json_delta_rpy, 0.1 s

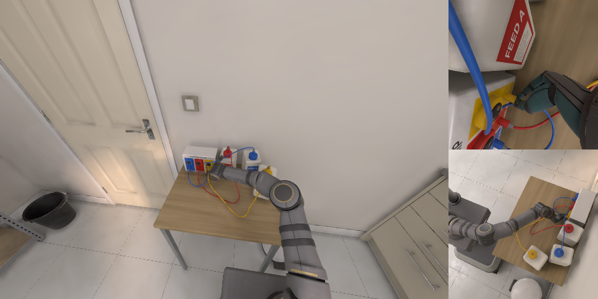R 611 333 44, 61 70 -38, 0 -47 -88, 0, tips 12 32 104, 13 49 106, 5 37 59. Base. Camera 25 170 699, 78 10 -62, 13 -99 0

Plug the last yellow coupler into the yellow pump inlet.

{"arm": {"grip": 0.10, "thumb": {"thumb_x": 0.6, "thumb_y": -4.9, "thumb_z": 0.5}, "index": {"index_x": 0.0, "index_y": 3.0, "index_z": 0.0}, "middle": {"middle_x": 0.0, "middle_y": 0.0, "middle_z": 1.0}}}
